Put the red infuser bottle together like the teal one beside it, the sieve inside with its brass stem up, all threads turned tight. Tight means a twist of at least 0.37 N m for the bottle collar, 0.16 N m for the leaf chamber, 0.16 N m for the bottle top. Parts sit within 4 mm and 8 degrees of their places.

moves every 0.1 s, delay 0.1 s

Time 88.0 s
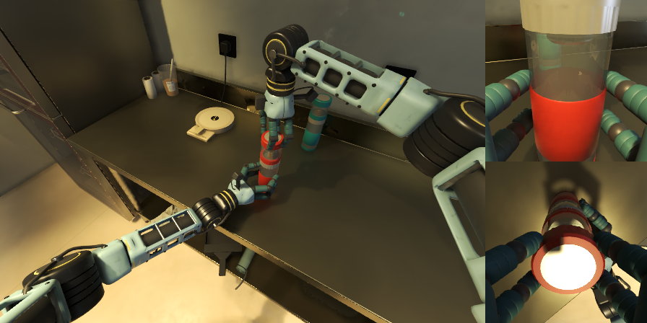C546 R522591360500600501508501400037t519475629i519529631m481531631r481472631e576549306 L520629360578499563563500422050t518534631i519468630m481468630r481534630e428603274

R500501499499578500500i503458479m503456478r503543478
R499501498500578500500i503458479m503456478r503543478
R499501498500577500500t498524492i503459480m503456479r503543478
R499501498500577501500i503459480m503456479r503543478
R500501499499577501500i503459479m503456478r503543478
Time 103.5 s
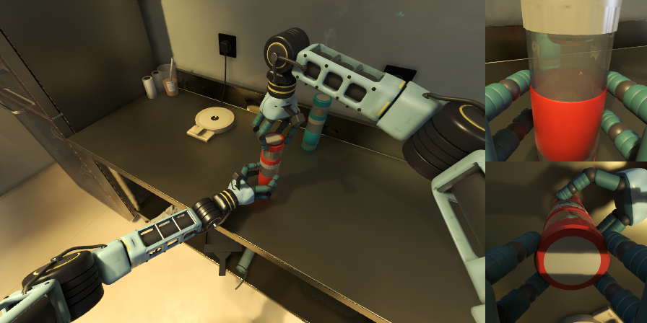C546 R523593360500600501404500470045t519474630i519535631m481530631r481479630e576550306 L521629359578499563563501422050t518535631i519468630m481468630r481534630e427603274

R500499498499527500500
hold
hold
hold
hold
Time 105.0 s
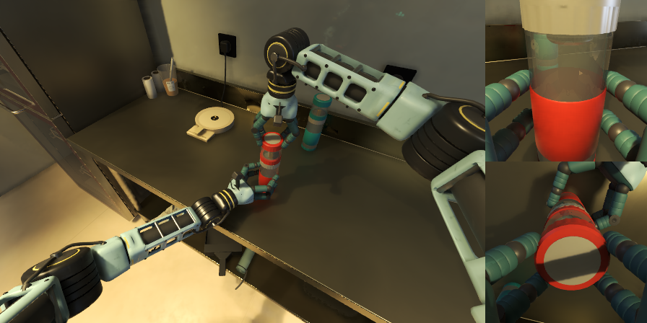C546 R523593360500600501401500515045t519474630i519535631m481530631r481479630e576550306 L521629359579499561561500421050t518534631i519468630m481468630r481534630e427601275

Rt500515496i501475494m501478494r501519493 Lt500485498i500524493m500524493r500476494
R499499498500501500500t500501500i500501500m500501500r500501500 L499500501t500501500i500501500m500501500r500501500
Rt500498500i500502500m500502500r500498500 Lt500502500i500498500m500498500r500502500
R499499498500500500500t500496500i500504500m500503500r500496500 Lt500504500i500496500m500496500r500504500
R499496498t500489500i500509500m500509500r500484500 L497500498t500509500i500488500m500489500r500509500
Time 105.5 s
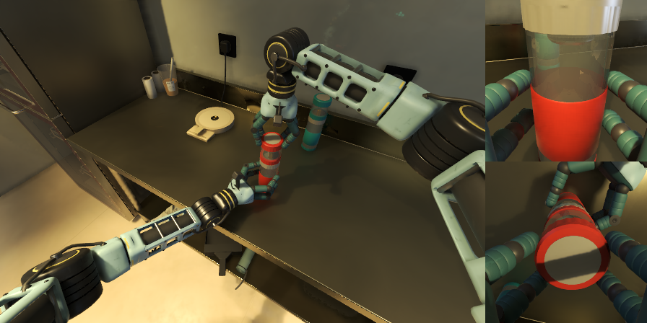C546 R523593360500600501401500515051t519471631i519538631m481533631r481477630e576550306 L520629359578500562562500422055t518538631i519466630m481466631r481537630e427602274

R499488499t500480500i500517500m500517500r500474500 L493499494t500513500i500485500m500485500r500513500
R501476494t500485500i500511500m500513500r500479500 L485498487t500509500i500489500m500489500r500509500
R504463485t500493500i500502500m500506500r500488500 L476496480t500503500
R508458473i500495499r500497500e515477494 L469494474r500501500
R511461461m500499500e527470487 L466491471
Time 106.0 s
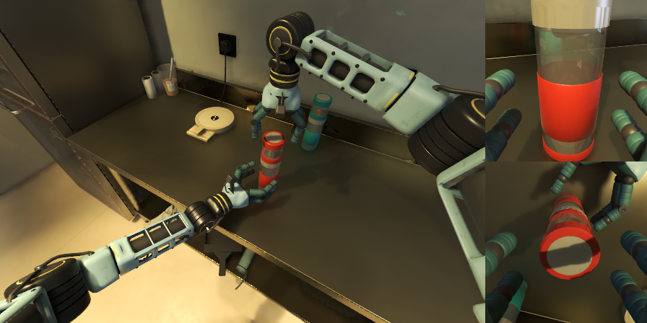C546 R523584358500600501401500516080t519454631i519550631m481547631r481453631e576548305 L515629356578500563563500422080t518549631i519452631m481452631r481548630e422603271

R513470458i500497500r500501500e530469484 L469491473
R512480463e525474485 L476491479
R508489474e516482489 L485494486
hold
hold
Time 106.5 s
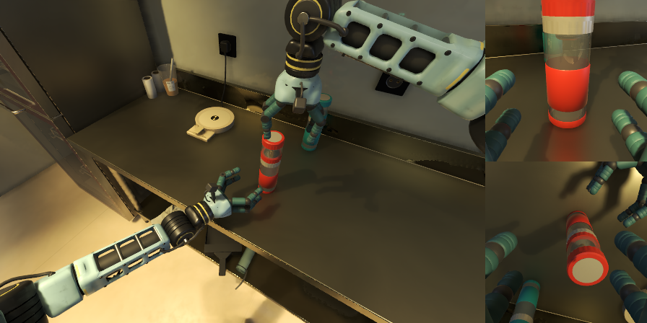C546 R527574344500600502401500515076t519454631i519546631m481547631r481454631e588536300 L504626347577500563563500423080t518549631i519452631m481452631r481549630e409603261

hold
hold
hold
hold
hold
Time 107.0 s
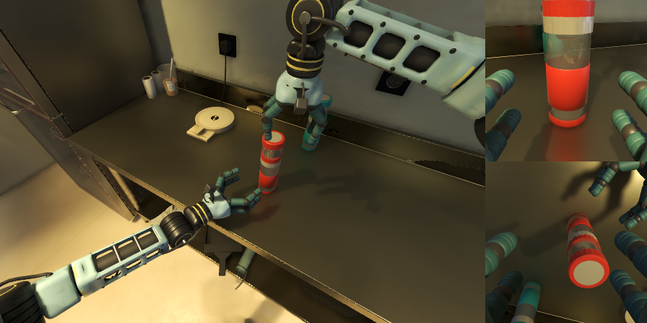C546 R528574343500600501401500515076t519454631i519546631m481546631r481454631e588536299 L504626346577500563563500423080t518549631i519452631m481452631r481549630e408603261

hold
hold
hold
hold
hold
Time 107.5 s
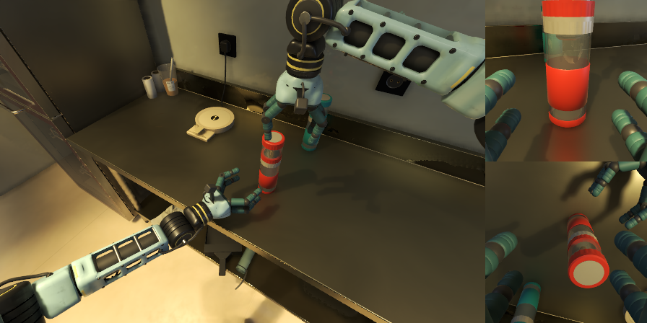C546 R528574343500600500401500515076t519454631i519546631m481546631r481454631e588536299 L504626346577500563563500423080t518549631i519452631m481452631r481549630e408603261

hold
hold
hold
hold
hold
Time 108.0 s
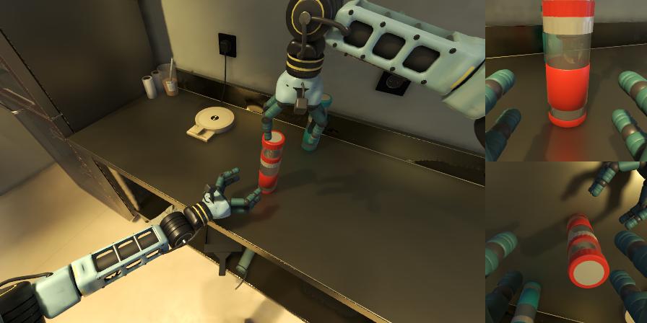C546 R528574343500600500401500515076t519454631i519546631m481546631r481454631e588536299 L504626346577500563563500423080t518549631i519452631m481452631r481549630e408603261

hold
hold
hold
hold
hold
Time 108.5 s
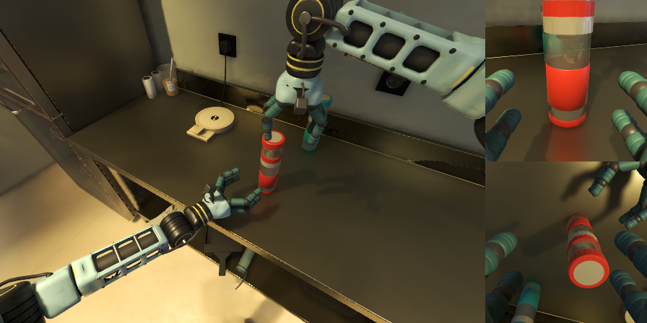C546 R528574343500600500401500515076t519454631i519546631m481546631r481454631e588536299 L504626346577500563563500423080t518549631i519452631m481452631r481549630e408603261

done
